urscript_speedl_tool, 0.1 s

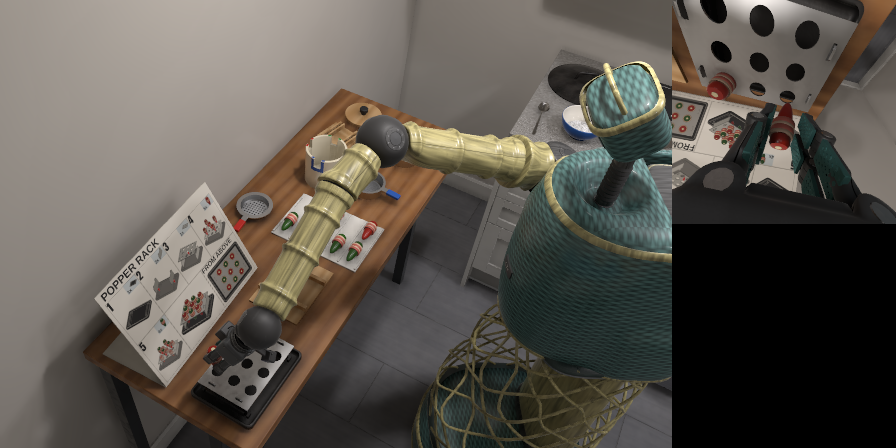R -177 1317 781, -42 88 24, -52 -2 -85, 32. Base. Camera 1464, 5 74 67, 100 -6 0

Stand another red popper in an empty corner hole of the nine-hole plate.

speedl(in_tool([0.021, 0.001, 0.033, 0.02, -0.03, -0.10]), a=5)
rq_move(188)
set_base([0.000, 0.000, 0.00])
